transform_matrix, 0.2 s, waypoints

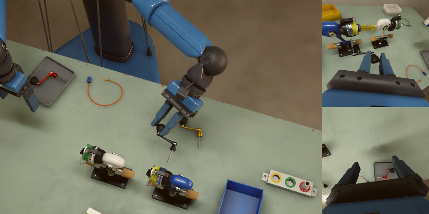R 500 78 131, 8 6 -99, -8 -99 -7, 94. L 442 480 144, 72 -36 -59, -42 -91 4, 26. Camera 899 707 1343, -38 -19 -90, -37 93 -4
right matrix: 0.993 -0.084 0.078 0.500 -0.089 -0.994 0.065 0.078 0.072 -0.071 -0.995 0.131; gripper: 0.094
left matrix: 0.546 -0.421 0.724 0.442 -0.220 -0.906 -0.361 0.480 0.808 0.038 -0.588 0.144; gripper: 0.026

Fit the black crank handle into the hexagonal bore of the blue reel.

right matrix: 0.993 -0.084 0.078 0.500 -0.089 -0.994 0.064 0.077 0.072 -0.071 -0.995 0.132
left matrix: 0.551 -0.413 0.725 0.447 -0.208 -0.910 -0.360 0.516 0.808 0.047 -0.587 0.145; gripper: 0.000
